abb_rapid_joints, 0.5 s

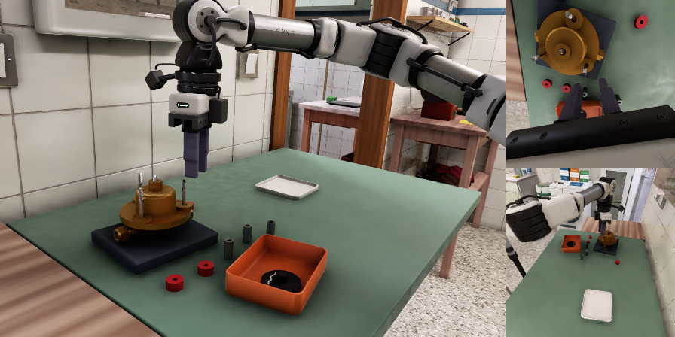R joints 32 106 -86 95 -73 92 44, 740 159 995, 0 1 -100, 34 -94 0, 28. Torso joints 609. Base. Camera 322 626 1183, 53 -80 -29, -83 -56 5
MoveAbsJ [31.6,106.5,-86.2,94.9,-73.3,91.9,44.2], vmax, fine, tool0;
g_MoveTo 28.1;
Set_torso [609.2];
Set_base [0.0,0.0,0.0];

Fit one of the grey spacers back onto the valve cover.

MoveAbsJ [47.7,103.1,-85.7,115.2,-76.0,87.9,40.0], vmax, fine, tool0;
